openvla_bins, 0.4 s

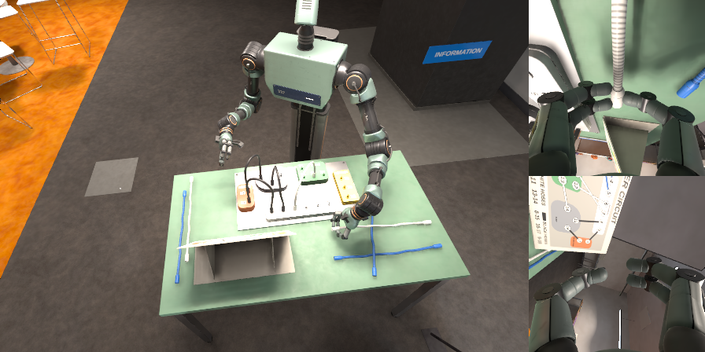R -173 -62 1210, 1 79 -61, 36 -57 -74, 23, tips 0 -20 129, 12 19 131, -12 20 131. L 311 232 1255, -37 54 76, 12 84 -54, 11, tips 0 15 129, 12 -13 130, -12 -13 131. Base. Camera 1188, -4 -62 -78

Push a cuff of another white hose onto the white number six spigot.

128 128 128 128 128 128 46 128 128 128 128 128 128 128 128 128 128 128 127 128 128 128 0 128 128 128 128 128 128 128 128 128 128 128 128
